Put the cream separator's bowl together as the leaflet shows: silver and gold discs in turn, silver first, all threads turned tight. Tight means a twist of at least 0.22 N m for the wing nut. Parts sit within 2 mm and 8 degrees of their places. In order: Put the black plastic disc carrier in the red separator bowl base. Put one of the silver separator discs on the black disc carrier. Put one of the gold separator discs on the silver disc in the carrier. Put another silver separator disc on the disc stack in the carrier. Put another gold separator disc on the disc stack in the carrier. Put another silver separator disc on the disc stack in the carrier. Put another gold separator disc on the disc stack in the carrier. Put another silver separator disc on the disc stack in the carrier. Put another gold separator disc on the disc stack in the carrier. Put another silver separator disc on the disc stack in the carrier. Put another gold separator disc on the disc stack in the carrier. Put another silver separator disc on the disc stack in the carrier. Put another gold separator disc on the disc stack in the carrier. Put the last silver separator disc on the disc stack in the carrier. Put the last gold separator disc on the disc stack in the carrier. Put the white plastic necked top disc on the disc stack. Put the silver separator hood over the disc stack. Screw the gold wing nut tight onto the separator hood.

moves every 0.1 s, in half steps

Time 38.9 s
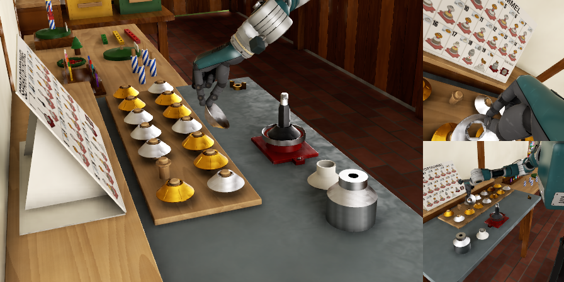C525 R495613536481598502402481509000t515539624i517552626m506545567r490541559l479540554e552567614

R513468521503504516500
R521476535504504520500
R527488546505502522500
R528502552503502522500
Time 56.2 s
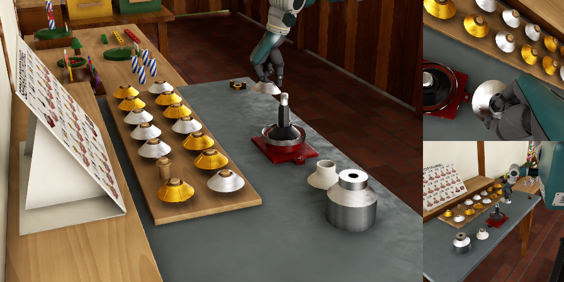C525 R540623594535593503407535498000t515540624i517555625m506544568r490541560l479540555e607570650

R510438470501484498500e479506494
R510440465503484497500e466494498
R514450458503482497500
R516462451503482497500
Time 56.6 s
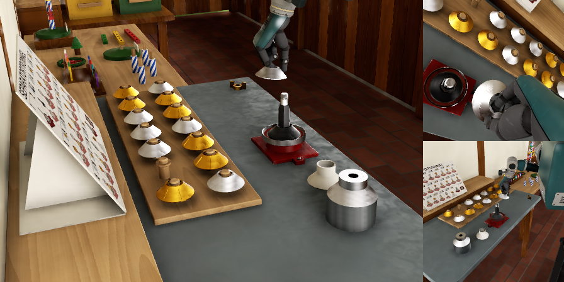C525 R542612587536593509408537487000t515540624i517555625m506544568r490541560l479540555e601570649

R520478444504482499500
R522492437502482499500
R523498432501482498500e440480489
R523500432501482498500e429468488
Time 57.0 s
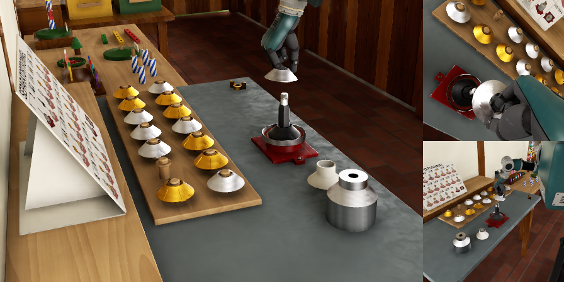C525 R546610576535592515411538476000t515540624i517555625m506544568r490541560l479540555e589567647

R523500432501482498500
R526500434501484498500t502503499
R526498434502484499500
R526500434502482499500
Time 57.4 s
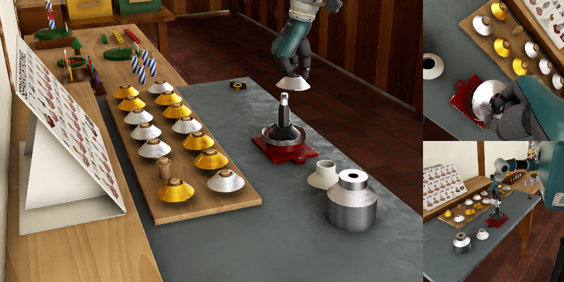C525 R552610560534591522416540464000t516540624i517555625m506544568r490541560l479540555e572560641

R524504434503482497500
R522508437503484497500e449516444
R523516439501484498500e476554442
R526526440501482498500
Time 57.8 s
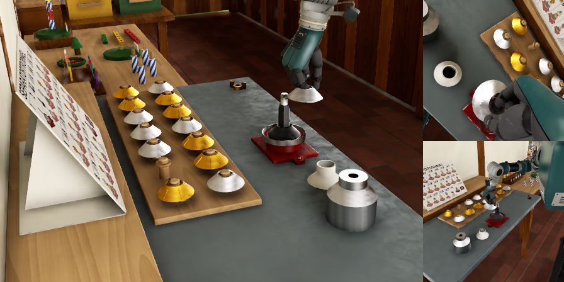C525 R557612547532590529422542454000t516540624i517555625m506544568r490541560l479540555e560563629

R523536445501482498500
R522544449501482498500
R519548452502482499500
R518548455502482499500
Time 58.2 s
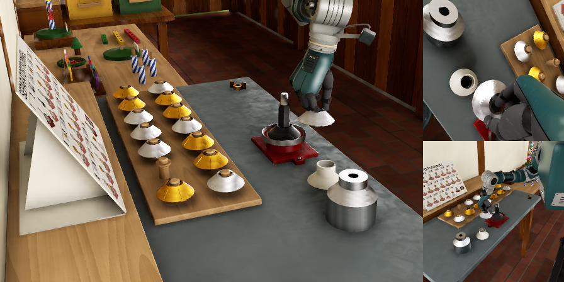C525 R560622536529589535430544445000t516540624i517555625m506544568r490541560l479540555e561577617

R520548456502482499500
R520546456502484499500
R516538464502486499500
R511528474502490499500
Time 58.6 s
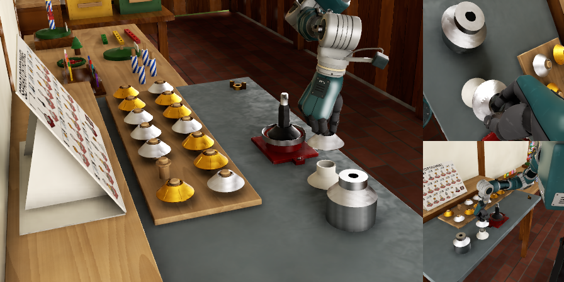C525 R564631527526588540437546438000t516540624i517555625m506544568r490541560l479540555e563585607

R507514488
hold
R504498501498500501500
hold
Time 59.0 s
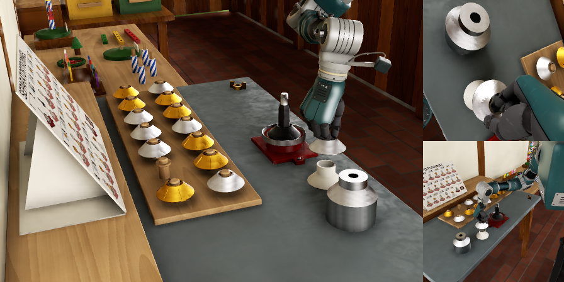C525 R564632526525588540438546437000t516540624i517555625m506544568r490541560l479540555e563586606

R502500499
R502510499
R502520499
R502530499
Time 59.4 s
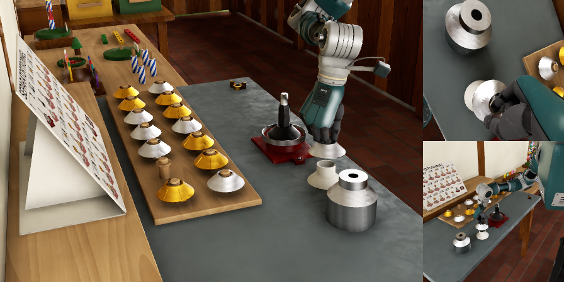C525 R564635526525588540438546437000t516540624i517555625m506544568r490541560l479540555e564587606

R502534499
R504532501
R504528501
R502524501
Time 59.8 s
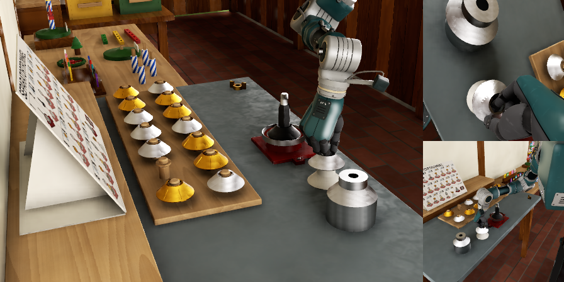C525 R564641526525588540438546437000t516540624i517555625m506544568r490541560l479540555e566588606

R502520501
R502516499
R504516501t500503499i499501501
R504514501
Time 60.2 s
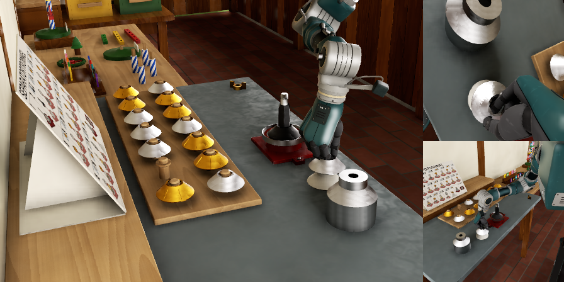C525 R564644526525589539437546437000t516537624i517550623m506544568r490541560l479540555e566589606

hold
hold
hold
R505502503t501503499i500501500
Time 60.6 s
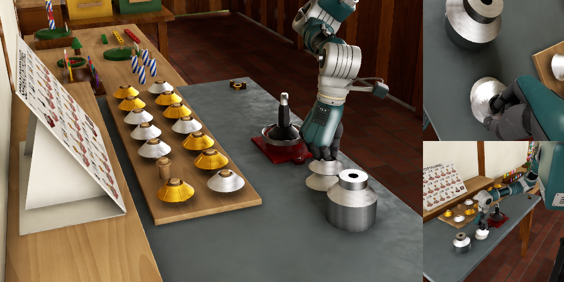C525 R564645526525589539437546437000t516538624i517551624m506544568r490541560l479540555e567589606

Rt501500500i500500499
Rt500499500i500501500
R502500501t500498500i500502500
R502496499t500497500i500503501
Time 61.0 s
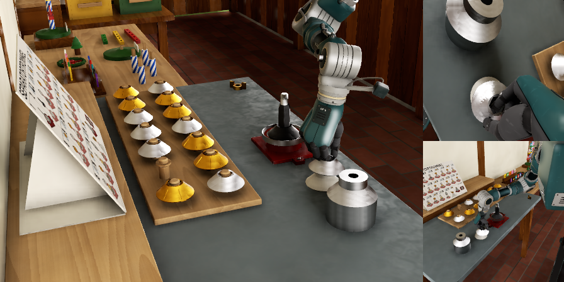C525 R564645526525589539437546437000t516536624i517552624m506544568r490541560l479540555e567589606

R501492496t500497500i499504500
R500488492t500497500i499505500
R499484490i499504500
R499484490i500502500
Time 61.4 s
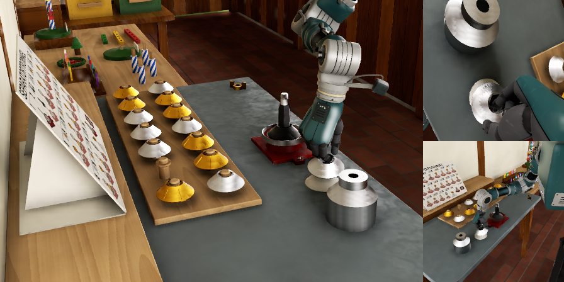C525 R563642524525588539438546437002t516533624i516557624m506544568r490541560l479540555e566589605

R500482492
R500476494
R500466494
R501458496
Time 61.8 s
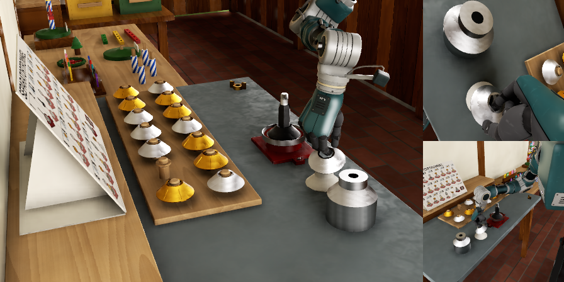C525 R563637523525588539438546437002t516533624i516557624m506544568r490541560l479540555e564589603

R502452499
R502448501
R502448499
R504456499
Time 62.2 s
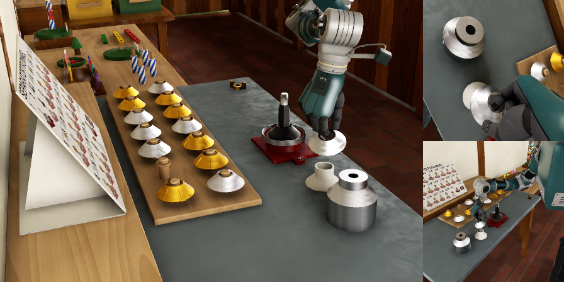C525 R563626523525588539437546437002t516533624i516557624m506544568r490541560l479540555e562587602

R504468499
R504482499
R502494499
hold
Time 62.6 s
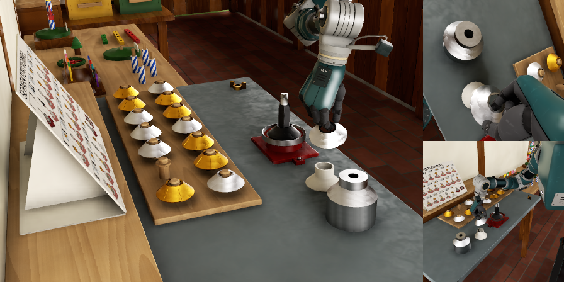C525 R563623523525588540438546437002t516533624i516557624m506544568r490541560l479540555e561586601

hold
hold
hold
R504498501
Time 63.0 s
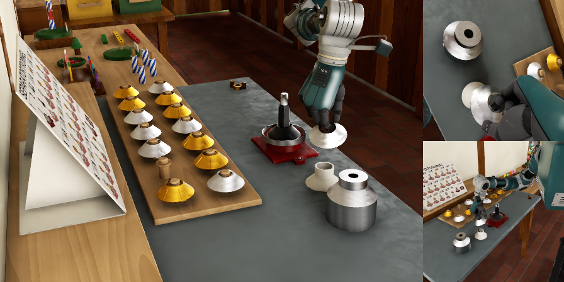C525 R563623523525588540438546437002t516533624i516557624m506544568r490541560l479540555e561586601

hold
hold
hold
hold
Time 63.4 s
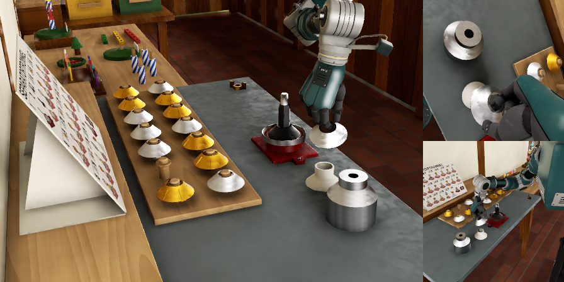C525 R563623523525588540438546437002t516533624i516557624m506544568r490541560l479540555e561586601

hold
hold
hold
hold
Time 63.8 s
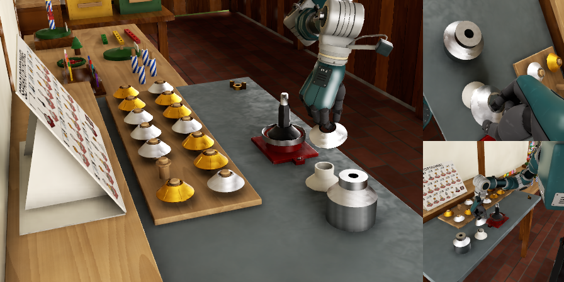C525 R563623523525588540438546437002t516533624i516557624m506544568r490541560l479540555e561586601

hold
hold
R502512499498502499500
R502524499497502497500
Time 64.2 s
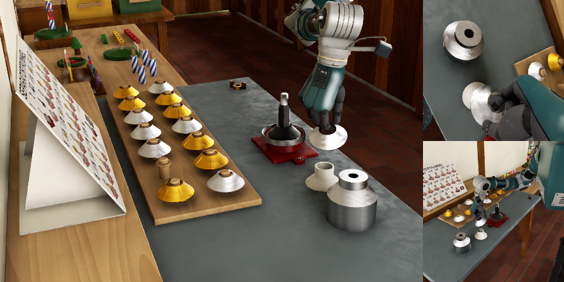C525 R563625523526588539438546437002t516533624i516557624m506544568r490541560l479540555e561586601

R500530500495502497500
R498534499495502497500
R498536499495504497500
R499536498493504498500
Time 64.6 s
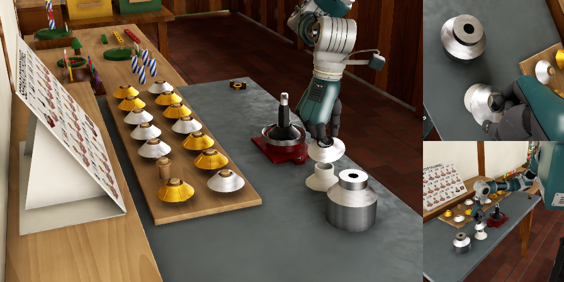C525 R562632522529589535437545437002t516533624i516557624m506544568r490541560l479540555e563587604

R500534500493504498500
R498532501493502498500
R500528500494502502500
R502524501495500504500
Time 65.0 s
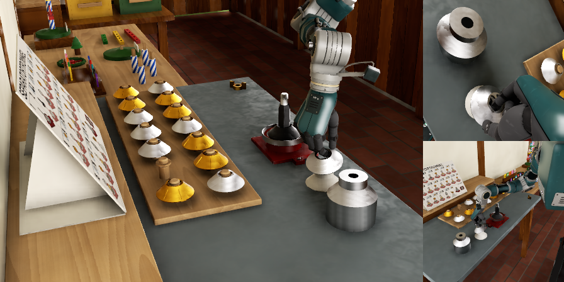C525 R562639522530590530436543436002t516533624i516557624m506544568r490541560l479540555e566588607

R506520500495500506500
R504518501495500506500
R504516501494500506500
R503516503494500506500
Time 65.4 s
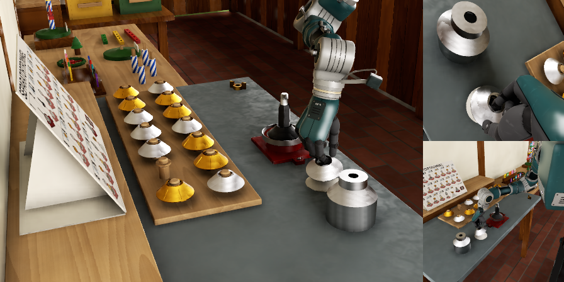C525 R562643522527593527435538434002t516533624i516557624m506544568r490541560l479540555e568589609

R502516501495500506500
R502514501497500503500
R504508499497500503500
hold
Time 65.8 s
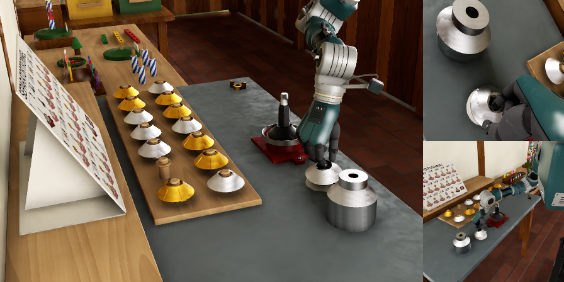C525 R562646522524594524434534433002t516533624i516557624m506544568r490541560l479540555e569589611

hold
hold
R504500501497500503500t500495500i499507501m500500502r500500502l500500502
R505500503494500506500i499508501l500499503
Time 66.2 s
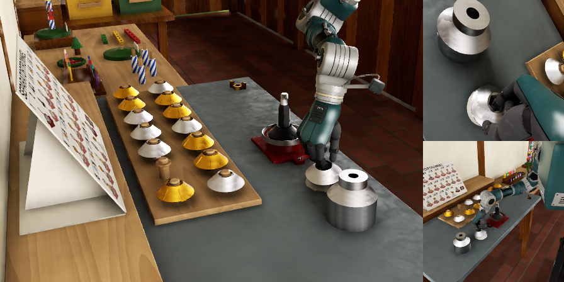C525 R562646522524594523434533433004t516532624i516558624m506544569r490541561l479540555e570589611

R506500505490500509500m500500502l500499504
R505498503489498512500t499498500i499504501m500500502r500500502
R505500503490498514500m500500502r500500502
R507500502489500512500m500500502r500500502
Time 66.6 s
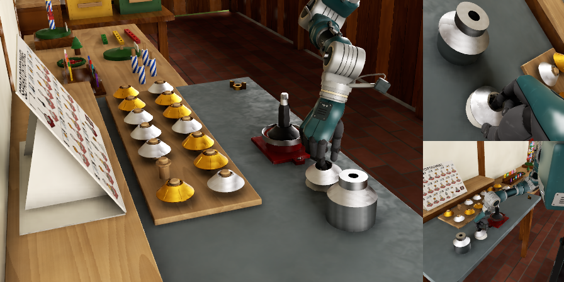C525 R562646523515598515432521430012t515528624i515566626m506544572r490541564l478539559e572588616

R507500502490500509500m500500502r500500502e506490521
R507498502492500509500l501500501
R504500501495500506500m500500502r500499501
hold
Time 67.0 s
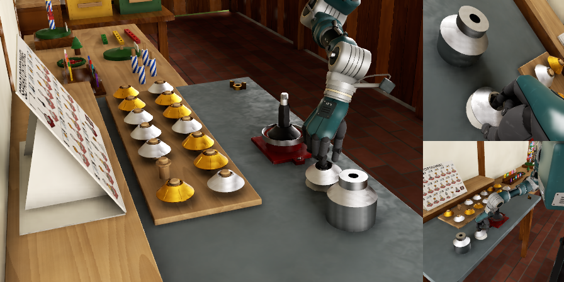C525 R563646523510599510431514430012t515528624i515566626m507544574r490541566l479539560e574587619

hold
R502498499
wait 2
R501496496
R500490492
